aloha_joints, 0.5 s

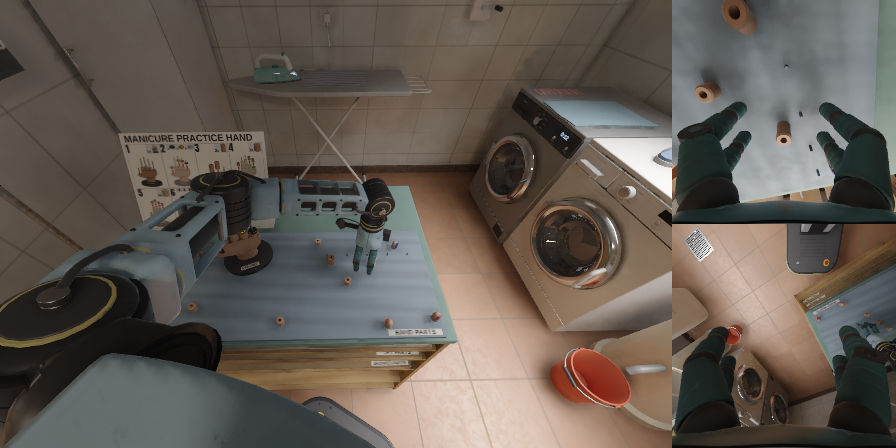R joints 0 133 35 114 -37 96 131, 334 -241 456, 0 0 -100, 0 100 0, 112, tips 19 -66 131, 19 66 131, -19 66 131, -19 -66 131. L joints 68 33 -87 82 -108 79 61, 511 149 42, 0 0 -100, 98 19 0, 75, tips 19 45 131, 19 -47 131, -19 -46 131, -19 47 131. Torso joints 755. Base. Head 29 49. Camera 122 37 632, 58 32 -75, 48 -88 0
[1.182, 0.571, -1.514, 1.428, -1.878, 1.372, 1.064, 0.67, 0.019, 0.045, 0.131, 0.019, -0.047, 0.131, -0.019, -0.046, 0.131, -0.019, 0.047, 0.131, 0.002, 2.324, 0.607, 1.987, -0.645, 1.676, 2.286, 1.00, 0.019, -0.066, 0.131, 0.019, 0.066, 0.131, -0.019, 0.066, 0.131, -0.019, -0.066, 0.131, 0.755, 0.000, 0.000, 0.000, 0.499, 0.853]

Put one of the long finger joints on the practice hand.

[1.160, 0.559, -1.524, 1.401, -1.893, 1.342, 1.058, 0.32, 0.019, 0.024, 0.131, 0.019, -0.026, 0.131, -0.019, -0.025, 0.131, -0.019, 0.026, 0.131, 0.002, 2.324, 0.607, 1.988, -0.645, 1.676, 2.286, 1.00, 0.019, -0.066, 0.131, 0.019, 0.066, 0.131, -0.019, 0.066, 0.131, -0.019, -0.066, 0.131, 0.755, 0.000, 0.000, 0.000, 0.498, 0.853]
